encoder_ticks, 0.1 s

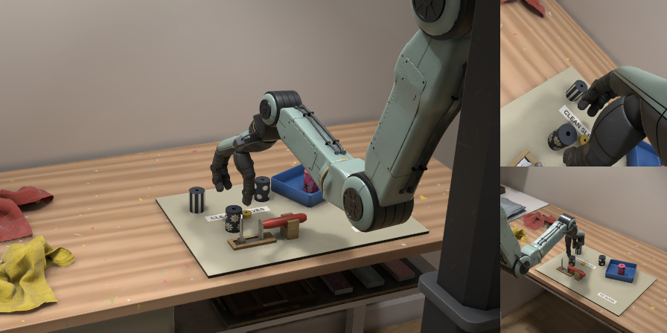R joints -3 15 89 7 -67 -11, 679 76 106, 0 0 -100, 97 24 0, 64, tips 20 14 149, 31 98 150, 8 98 150, -13 49 80. Torso joints 758. Base. Camera -833 725 933, 83 -37 -42, -40 -92 2
2010,2222,3056,2124,1283,1923,64,20,14,149,31,98,150,8,98,150,-13,49,80,758,0,0,2048

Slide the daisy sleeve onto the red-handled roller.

2008,2220,3051,2126,1289,1923,64,20,14,149,31,97,150,8,98,150,-13,48,79,758,0,0,2048
